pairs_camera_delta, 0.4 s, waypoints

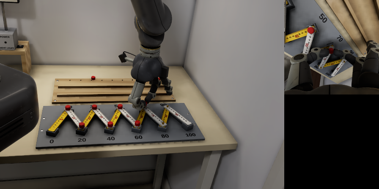R 9 29 916, -7 84 54, 54 -42 72, 11, tips 0 -19 157, 30 111 168, 0 15 160, -30 111 167. Camera 520, 10 -86 -50

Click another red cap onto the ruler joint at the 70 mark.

position x=+0 y=+6 z=+3 grip=-11 thumb thumb_x=+0 thumb_y=+6 thumb_z=-2 index index_x=+0 index_y=-9 index_z=+5 middle middle_x=+0 middle_y=-9 middle_z=-5 ring ring_x=+0 ring_y=-6 ring_z=+4
